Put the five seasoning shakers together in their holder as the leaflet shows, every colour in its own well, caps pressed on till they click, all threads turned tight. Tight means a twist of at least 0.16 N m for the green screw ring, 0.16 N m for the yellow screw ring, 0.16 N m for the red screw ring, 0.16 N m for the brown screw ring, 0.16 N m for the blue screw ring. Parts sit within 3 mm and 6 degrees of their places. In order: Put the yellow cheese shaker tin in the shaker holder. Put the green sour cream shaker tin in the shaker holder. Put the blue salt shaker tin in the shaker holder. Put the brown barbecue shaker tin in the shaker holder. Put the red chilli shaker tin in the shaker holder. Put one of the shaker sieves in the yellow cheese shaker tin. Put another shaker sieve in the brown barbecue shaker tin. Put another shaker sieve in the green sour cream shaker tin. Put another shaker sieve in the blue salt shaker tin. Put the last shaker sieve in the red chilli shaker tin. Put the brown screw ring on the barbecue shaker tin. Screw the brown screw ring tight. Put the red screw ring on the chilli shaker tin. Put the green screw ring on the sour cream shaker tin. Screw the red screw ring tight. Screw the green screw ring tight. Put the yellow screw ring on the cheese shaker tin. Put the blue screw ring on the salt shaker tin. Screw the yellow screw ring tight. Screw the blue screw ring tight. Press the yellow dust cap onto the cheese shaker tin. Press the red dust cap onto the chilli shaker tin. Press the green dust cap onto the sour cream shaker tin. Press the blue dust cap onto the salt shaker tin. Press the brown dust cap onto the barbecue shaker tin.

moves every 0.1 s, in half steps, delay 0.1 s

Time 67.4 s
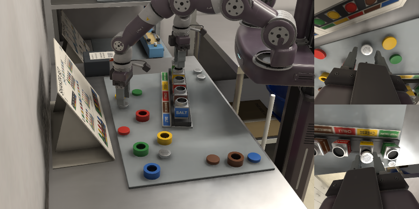C530 R527668620499600499476501597038e559548629 L474689578501600498525502597054e525585566

L502498499501500502500
hold
hold
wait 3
R503498497 L502498499
hold
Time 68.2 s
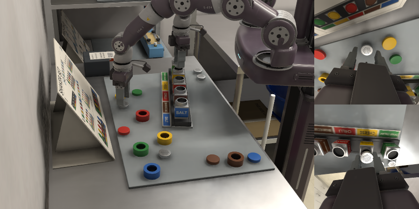C530 R527668620500600499476501597038e559548629 L474689578500600499525501597054e526585566

hold
hold
R500500500 L503500500
R500502500499500498500 L504504502502500499500
R500506500 L504510502
R500506500499500498500 L503510500
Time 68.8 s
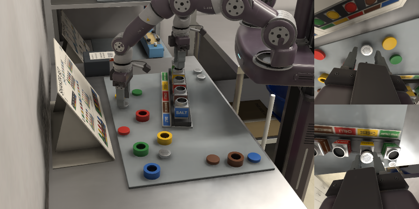C530 R527668620500600499476501597038e558549629 L474689578501600499525500597054e525586566

R502508499 L503510500
R502506499 L500510500
R503506500 L502510499
R501506502 L502510499
R503506500 L503508500
